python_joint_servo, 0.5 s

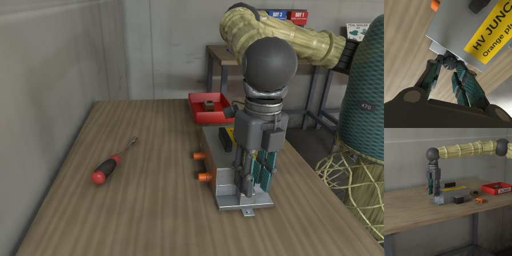R joints 106 6 79 73 -72 -86 -23, 807 176 76, 0 1 -100, -100 4 0, 30. Torso joints 494. Base. Camera 1116 523 409, -40 -80 -44, -90 43 2
arm.servo_j([1.850, 0.113, 1.381, 1.281, -1.255, -1.500, -0.396])
arm.gripper.move(0.030)
torso.move(0.494)
base.move(0.000, 0.000, 0.000)

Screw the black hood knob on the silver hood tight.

arm.servo_j([1.861, 0.107, 1.360, 1.265, -1.236, -1.489, -0.141])
arm.gripper.move(0.019)
base.move(0.000, 0.000, 0.001)
